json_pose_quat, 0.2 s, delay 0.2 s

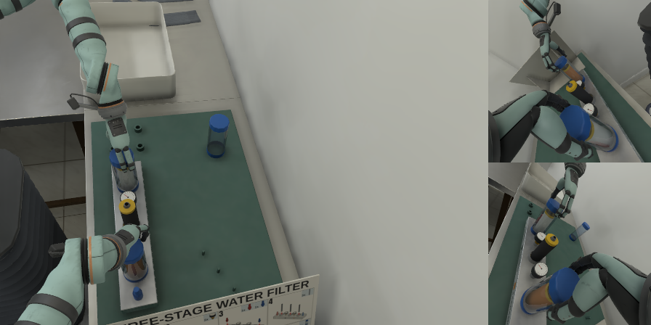R 400 -196 188, -1 -1 -100, 67 74 -1, 65, tips 12 0 104, 18 78 105, 3 78 105. L 401 56 188, -1 2 -100, -27 96 2, 65, tips 13 0 105, 18 -78 105, 3 -78 105. Base. Camera 462 -525 985, 25 53 -81, 96 -24 14
{"right": {"position": [0.400, -0.196, 0.188], "rotation": [0.000, -0.359, -0.933, 0.007], "gripper": 0.065, "thumb": [0.012, 0.000, 0.104], "index": [0.018, 0.078, 0.105], "middle": [0.003, 0.078, 0.105]}, "left": {"position": [0.401, 0.056, 0.188], "rotation": [0.003, 0.135, -0.991, -0.009], "gripper": 0.065, "thumb": [0.013, 0.000, 0.105], "index": [0.018, -0.078, 0.105], "middle": [0.003, -0.078, 0.105]}, "base": [0.000, 0.000, 0.000]}

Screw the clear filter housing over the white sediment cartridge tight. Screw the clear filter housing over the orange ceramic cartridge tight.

{"right": {"position": [0.402, -0.196, 0.189], "rotation": [0.000, 0.017, -1.000, 0.003], "gripper": 0.059, "thumb": [0.012, 0.005, 0.104], "index": [0.018, 0.073, 0.105], "middle": [0.003, 0.075, 0.105]}, "left": {"position": [0.402, 0.054, 0.188], "rotation": [0.001, 0.486, -0.874, -0.005], "gripper": 0.061, "thumb": [0.012, -0.003, 0.105], "index": [0.018, -0.074, 0.105], "middle": [0.004, -0.075, 0.105]}}
